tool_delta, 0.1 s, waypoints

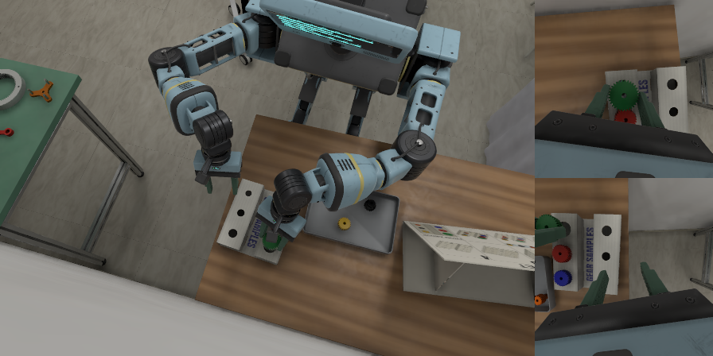R -150 894 327, -2 94 -34, -100 0 7, 57. L -19 932 199, -24 91 -33, -81 0 59, 49. Base. Camera 1792, -3 93 37, 100 3 0

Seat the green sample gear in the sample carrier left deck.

R500500500500500500500 L504501508500501500490 B500500500
